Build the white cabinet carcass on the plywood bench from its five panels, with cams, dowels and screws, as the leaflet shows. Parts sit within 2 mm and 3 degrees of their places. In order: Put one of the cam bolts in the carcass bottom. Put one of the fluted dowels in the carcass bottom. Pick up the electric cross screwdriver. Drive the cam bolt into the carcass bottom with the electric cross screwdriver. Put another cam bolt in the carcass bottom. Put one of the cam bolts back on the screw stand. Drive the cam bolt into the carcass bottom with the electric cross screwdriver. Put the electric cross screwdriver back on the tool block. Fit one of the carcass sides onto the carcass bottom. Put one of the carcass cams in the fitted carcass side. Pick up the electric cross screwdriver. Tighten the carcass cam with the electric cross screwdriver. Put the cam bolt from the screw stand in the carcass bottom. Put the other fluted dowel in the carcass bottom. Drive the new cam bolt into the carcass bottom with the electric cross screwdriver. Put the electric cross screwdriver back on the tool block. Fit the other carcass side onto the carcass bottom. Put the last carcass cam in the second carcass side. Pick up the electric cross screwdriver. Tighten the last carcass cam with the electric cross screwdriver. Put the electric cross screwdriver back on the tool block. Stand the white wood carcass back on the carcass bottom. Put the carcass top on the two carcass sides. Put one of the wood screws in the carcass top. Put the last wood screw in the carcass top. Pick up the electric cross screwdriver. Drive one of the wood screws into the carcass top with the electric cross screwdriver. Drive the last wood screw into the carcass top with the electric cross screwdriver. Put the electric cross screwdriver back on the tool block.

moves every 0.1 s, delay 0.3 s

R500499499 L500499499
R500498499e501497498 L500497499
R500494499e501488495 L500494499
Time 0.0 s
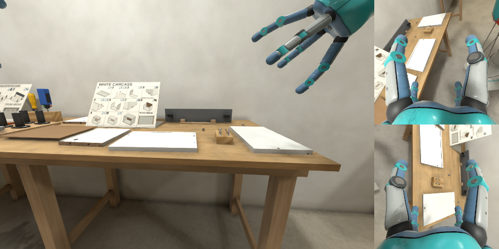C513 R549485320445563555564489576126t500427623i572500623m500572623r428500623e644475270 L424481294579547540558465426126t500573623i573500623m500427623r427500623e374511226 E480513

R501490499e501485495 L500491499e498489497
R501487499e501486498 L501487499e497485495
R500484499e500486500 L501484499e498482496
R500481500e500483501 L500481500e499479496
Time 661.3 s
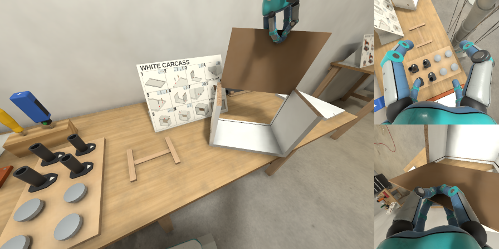C541 R572516364547588499447529580000t500496621i506500622m500509621r491500621e595461311 L400517282564576502556455430110t500561623i562500623m500438623r438500623e360464209 E485542

R500511498t503536458m504461460r534497469
R501512498t503536458m504461460r534497469
R501514498t503536458m504461460r534497469
R501519499t503536458m504461460r534497469
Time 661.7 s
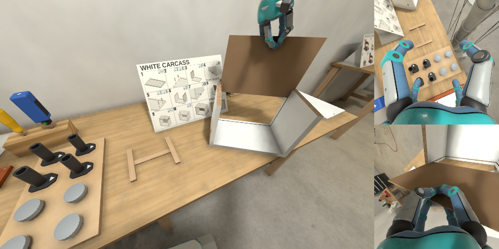C541 R571520364550587499448531580000t500496621i506500622m500509621r491500621e593464312 L400517282564576502556455430110t500561623i562500623m500438623r438500623e360464209 E485542

R501525499t503536458m504461460r534497469
R501529499t503536458m504461460r534497469
R501529499t503536458m504461460r534497469
R501529498t503536458m504461460r534497469e494513501
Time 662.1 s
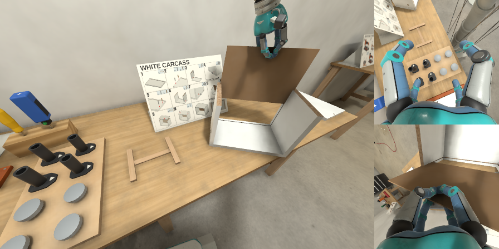C541 R571528364549587499448531580000t500496621i506500622m500509621r491500621e593467312 L400517282564576502556455430110t500561623i562500623m500438623r438500623e360464209 E485542

R501530498t503536458m504461460r534497469
R501530498t503536458m504461460r534497469
R501529498t503536458m504461460r534497469
R501524498t503536458m504461460r534497469
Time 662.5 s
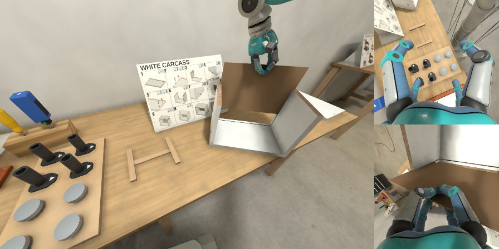C541 R571542364550587499448531580000t500496621i506500622m500509621r491500621e591474312 L400517282564576502556455431110t500561623i562500623m500438623r438500623e360464209 E485542

R501518498t503536458m504461459r534497469
R501512498t503536458i461500426m504461459r534497469
R501509499t503536458m504461459r534497469
R501508499t503536458m504461459r534497469
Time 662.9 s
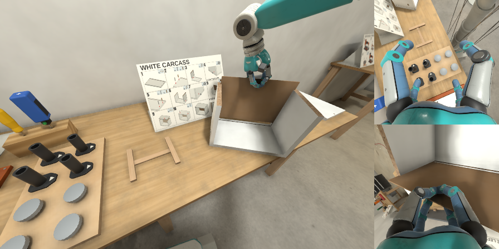C541 R571554364549587499448531580000t500496621i506500622m500510621r491500621e588481312 L400517282564576502556455430110t500561623i562500623m500438623r438500623e360464209 E485542

R501507498t503536458m505461459r534497469
R501505498t503536458m505461459r534497469
R501504498t503536458m505461459r534497469
Rt503536458m505461460r534497470
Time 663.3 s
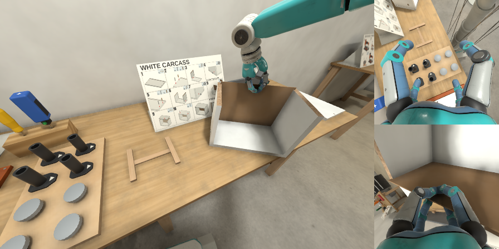C541 R571559364549587499448531580000t500496621i506500622m500510621r491500621e586484312 L400517282564576502556455430110t500561623i562500623m500438623r438500623e360464209 E485542

Rt503536458m505461460r534497470
Rt503536458m505461460r534497470
Rt503536458m505461460r534497470
Rt503536458m505461460r534497470
R500500499t503536458m505461460r534497470
R500498499t503536458m505461460r534497470
Rt503536458m505461460r534497470
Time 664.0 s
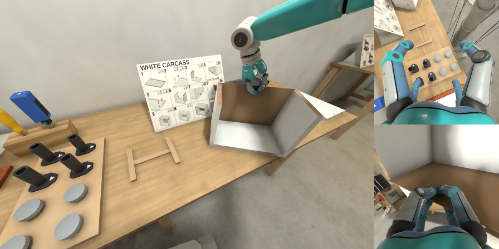C541 R571560364550587499448531580000t500496621i506500622m500510621r491500621e586485312 L400517282564576502556455430110t500561623i562500623m500438623r438500623e360464209 E485542

Rt503536458m505461460r534497470
Rt503536458m505461460r533497470
Rt503536458m505461460r533497470
Rt502529473i461500451m504468473r526498481
Rt501510494i484500490m502489495r509499496
Rt500499500i501500500m500501500r499500500
R500499499t500498500i502500500m500502500r498500500
Rt500497499i503500499m500503499r497500499
Rt500496499i504500499m500504499r496500499
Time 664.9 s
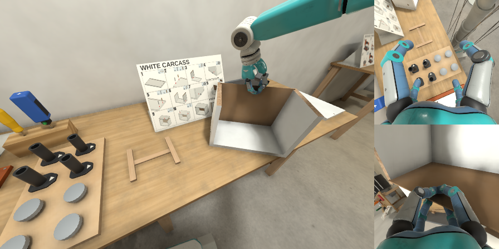C541 R571560364550587499448531580002t500495622i506500622m500510621r490500622e585485312 L400517282564576502556455430110t500561623i562500623m500438623r438500623e360464209 E485542

Rt500484500i514500501m500515501r485500501
Rt500474500i521500501m500526501r475500501
Rt500480501i519500501m500519502r482500501
Rt500490501m500508501r492500501
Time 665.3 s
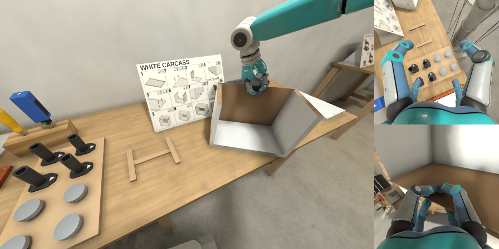C541 R571560364550587499448531580011t500490622i511500622m500514621r486500621e585485312 L400517282564576502556455430110t500561623i562500623m500438623r438500623e360464209 E485542

hold
hold
hold
hold
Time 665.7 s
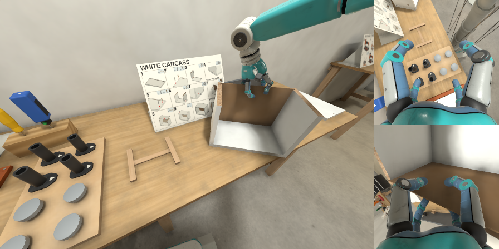C541 R571560364550587499448531580052t500468623i530500623m500533623r468500623e585485312 L400517282564576502556455430110t500561623i562500623m500438623r438500623e360464209 E485542

R498490499t500495500i505500500m500505500r495500500
R495480499t500487500i514500500m500513500r486500500
R490467499t500479500i521500500m500521500r479500500
R486458499500500501500t500475500i526500500m500526500r474500500e500475504
R480458495501500504500e502475504
R474465489501500507500
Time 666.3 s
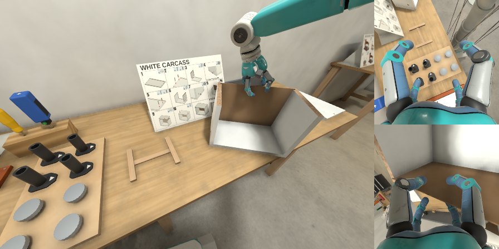C541 R569556364550587499448531580060t500463623i536500623m500536623r464500624e586483312 L400517282564576502556455430110t500561623i562500623m500438623r438500623e360464209 E485542

R468476481500500511500
R462484476500499515500
R460489473501499517500
R459490472501499518500
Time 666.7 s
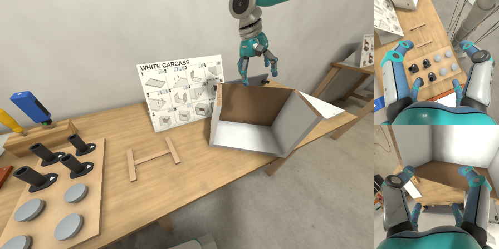C541 R561540362545589500447527580108t500439624i560500623m500560624r440500624e588474313 L400517282564576502556455430110t500561623i562500623m500438623r438500623e360464209 E485542

R459489472501499518500
R458489473501499518500e506502498
R458490473501499518500e505503498
R458490472501499518500e502505499
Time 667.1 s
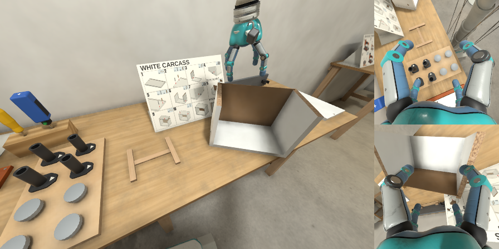C541 R543535351522598501440513579110t500438623i561500623m500562623r439500624e593473312 L400517282564576502556455430110t500561623i562500623m500438623r438500623e360464209 E485542

R459490472501499518500e502506499
R459491472501498518500
R459490473501498518500
R458490473501499518500
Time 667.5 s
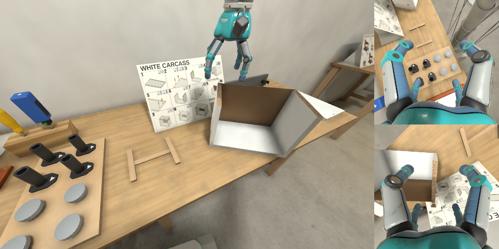C541 R524531339495600503438495578110t500438623i561500623m500562623r439500624e595474311 L399517282564576502556455430110t500561623i562500623m500438623r438500623e360464209 E485542

R458491472501499518500
R458491472502499518500
R460491473502499518500
R462491474502499517500
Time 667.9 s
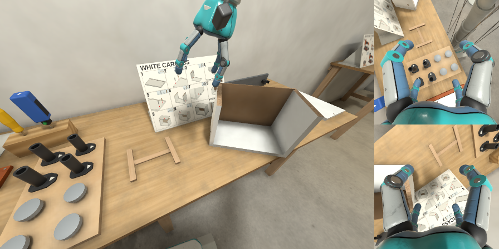C541 R506527327469595504440478577110t500438623i561500623m500562623r439500624e593478311 L400517282564576502556455430110t500561623i562500623m500438623r438500623e360464209 E485542

R470493479501499513500
R480495487501499509500
R490497493e497503500
Re499497501
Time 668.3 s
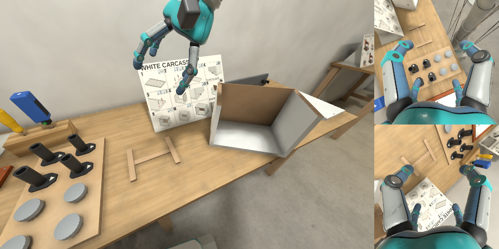C541 R487524315445584505447461575110t500438623i561500623m500562623r439500624e589485311 L400517282564577502556455430110t500561623i562500623m500438623r438500623e360464209 E485542

hold
hold
L500498499
B497500493
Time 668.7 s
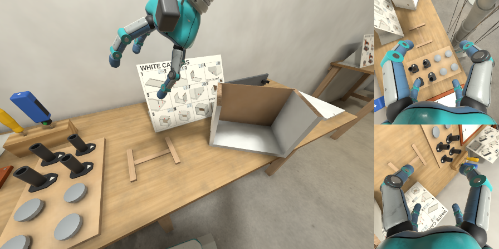C541 R482522311439579505450456575110t500438623i561500623m500562623r439500624e586487311 L399517282564577502556455430110t500561623i562500623m500438623r438500623e360464209 E485542

B491500482
B485500466
L502498497 B479500451
R502498498 B474499437
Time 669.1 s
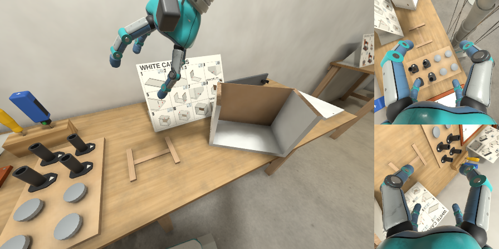C542 R482523311439579505450457575110t500438623i561500623m500562623r439500624e586487311 L399517282564576502556455431110t500561623i562500623m500438623r438500623e360464208 E485542

B470499423
L501499500 B467498411
R501499500 B465498404
B464496400
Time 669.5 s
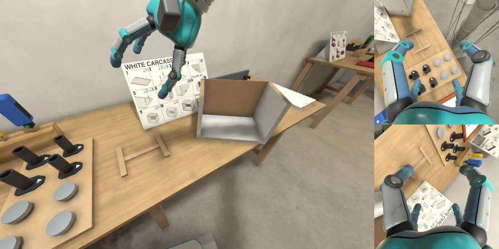C541 R482522312439579505450456575110t500438623i561500623m500562623r439500624e584487315 L400517282564576502556455430110t500561623i562500623m500438623r438500623e360464208 E485542

B465495399
L500499500 B468493402
B470492405
R500499500 B474490413
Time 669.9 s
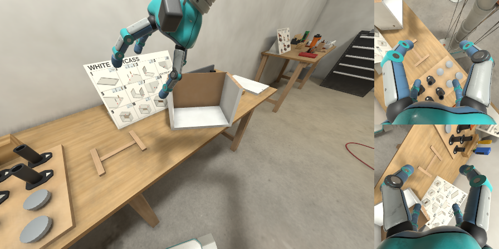C541 R482522312439579505450456575110t500438623i561500623m500562623r439500624e584487315 L400517282564577502556455430110t500561623i562500623m500438623r438500623e359465208 E485542

B479488423
L499499500 B485487435
B490486448
R499500501 L500499501 B497485464
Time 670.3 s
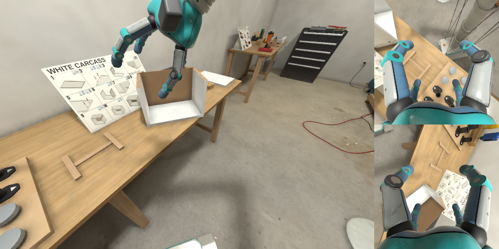C541 R482522312439579505450456575110t500438623i561500623m500562623r439500624e585487314 L400517282564577502556455430110t500561623i562500623m500438623r438500623e360465208 E485542

L499499499 B504484474
B512483481
B520483484
B528483482
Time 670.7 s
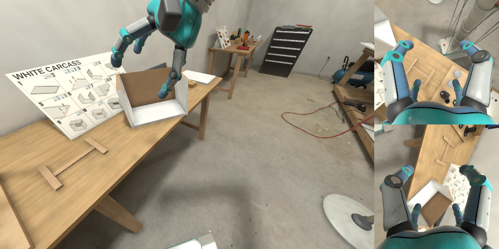C541 R482522312439579505450456575110t500438623i561500623m500562623r439500624e585487313 L400517282564577502556455430110t500561623i562500623m500438623r438500623e360465207 E485542

R499499501 B536482472
B543481463
B547481455
B552480448
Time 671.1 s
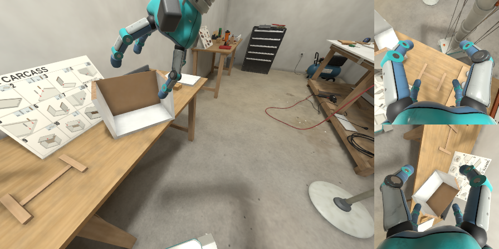C541 R482522312439579506450456575110t500438623i561500623m500562623r439500624e586487311 L400517282564576502556455430110t500561623i562500623m500438623r438500623e361464205 E485542

B555478446
R501499500 L501499501 B557477444
B557475443
B556474445
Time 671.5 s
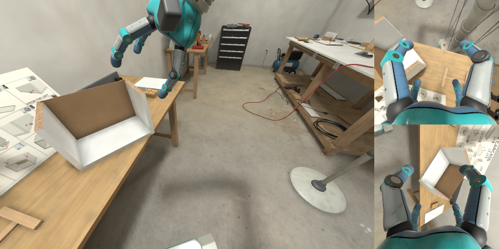C541 R482522312439579505450456575110t500438623i561500623m500562623r439500624e585487311 L400517282564576502556455430110t500561623i562500623m500438623r438500623e361464203 E485542

B553473450
B549471456
B544469463
B538468471
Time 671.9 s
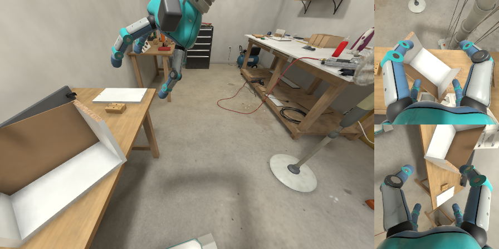C541 R482522312439579505450456575110t500438623i561500623m500562623r439500624e585487310 L400517282564576502556455430110t500561623i562500623m500438623r438500623e361464202 E485542

L500499498 B530466480
B521465492
B513464503
L501497495 B504463514
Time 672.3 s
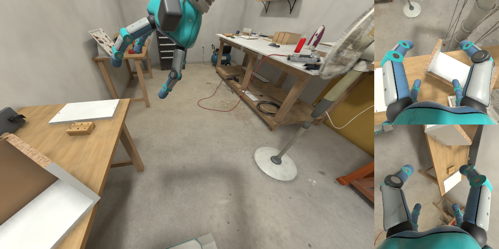C542 R482523312439579505450457575110t500438623i561500623m500562623r439500624e586487310 L400517282564576502556454431110t500561623i562500623m500438623r438500623e361464205 E485542

R500498497
hold
hold
hold
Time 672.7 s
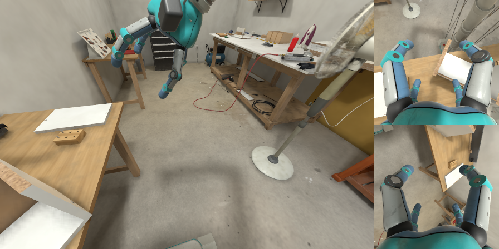C542 R482522311439579505450456575110t500438623i561500623m500562623r439500624e589487309 L400517282564577502556455431110t500561623i562500623m500438623r438500623e360464211 E485542

hold
hold
hold
R501498498
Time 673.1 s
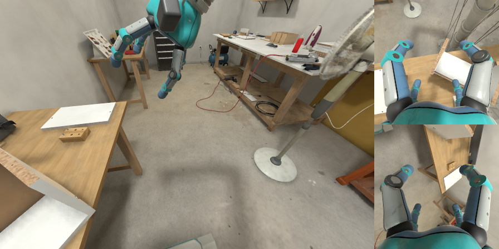C542 R482523312439579505450456575110t500438623i561500623m500562623r439500624e586487311 L400517282564576502556455431110t500561623i562500623m500438623r438500623e360464208 E485542

hold
B500500500
B504500501
B508500501
